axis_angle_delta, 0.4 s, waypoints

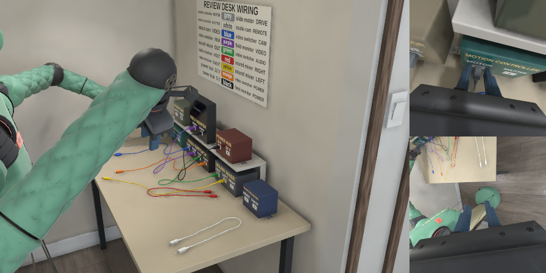R 437 -566 546, 8 52 -85, 16 -85 -50, 30. L 909 580 51, 71 1 -71, 1 -100 0, 28. Base. Camera 199 -1352 890, 40 83 -39, 90 -44 -1

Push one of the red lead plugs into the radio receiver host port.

right position: 0.0 0.0 0.0
left position: -2.0 -0.2 1.7; gripper: 2.5
base: 0.0 0.0 0.0
